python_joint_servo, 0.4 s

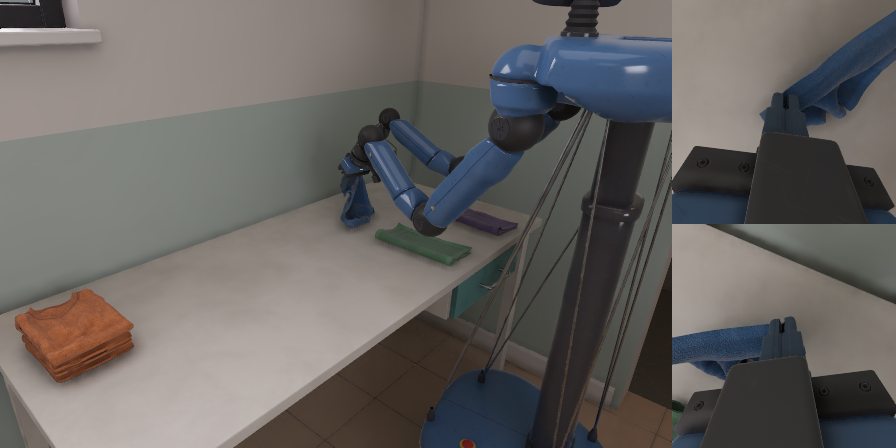R joints 1 39 82 14 -91 -23, 737 -178 949, 48 23 -84, 43 -90 0, 4. L joints -20 30 98 0 -96 0, 650 4 949, 50 -19 -84, -34 -94 0, 4. Torso joints 601. Base. Camera -199 1295 1484, 52 -76 -40, -82 -57 2
right.servo_j([0.026, 0.681, 1.430, 0.249, -1.594, -0.401])
right.gripper.move(0.004)
left.servo_j([-0.355, 0.530, 1.705, -0.001, -1.668, 0.005])
left.gripper.move(0.004)
torso.move(0.601)
base.move(0.000, 0.000, 0.000)

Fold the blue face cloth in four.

right.servo_j([0.024, 0.663, 1.486, 0.283, -1.622, -0.425])
right.gripper.move(0.000)
left.servo_j([-0.368, 0.494, 1.796, -0.030, -1.707, 0.041])
